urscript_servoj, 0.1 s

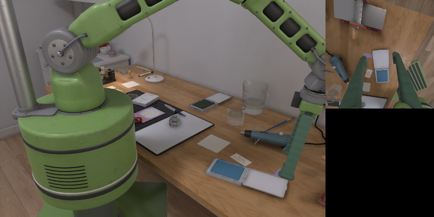R joints 98 56 74 3 56 14, -6 -649 858, 5 10 -99, -92 40 -1, 108. Torso joints 10. Camera -719 -315 1385, 90 6 -44, 6 -100 -2
servoj([1.7056, 0.9828, 1.2883, 0.0458, 0.9794, 0.2444])
rq_move(58)
set_torso([0.010])

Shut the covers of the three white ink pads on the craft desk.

servoj([1.7124, 1.0129, 1.2889, 0.0449, 0.9419, 0.2982])
